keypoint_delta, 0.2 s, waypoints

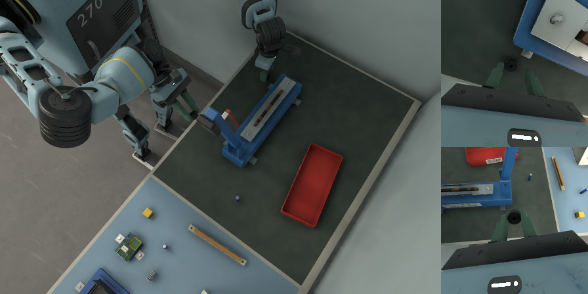R -117 879 469, 52 71 -47, -51 -18 -84, 26. L 126 1014 698, 2 100 -1, -46 0 -89, 45. Base. Camera 1055, -3 92 38, 100 4 0

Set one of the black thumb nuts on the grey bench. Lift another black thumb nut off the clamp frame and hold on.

R500500500486495478513505522 L489485487504498496518498487
